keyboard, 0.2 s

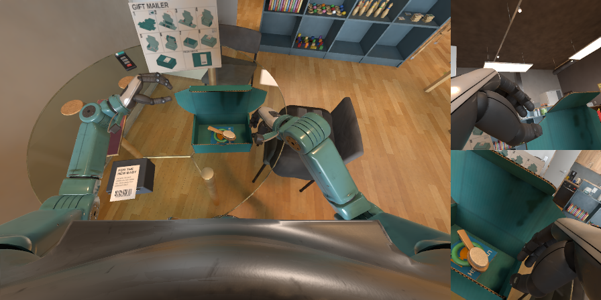R 98 431 311, -29 95 14, -2 -15 99, 22, tips 15 29 124, 21 65 125, 4 65 125. L -190 347 401, 89 39 24, -21 81 -54, 22, tips 15 -28 125, 21 -65 125, 5 -66 125. Base. Head 0 62. Camera 564, 0 88 47, 100 0 0

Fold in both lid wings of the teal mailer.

R> d29 r9 w13 k1 e1 j11 L> a8 f13 w8 k12 q5 x1
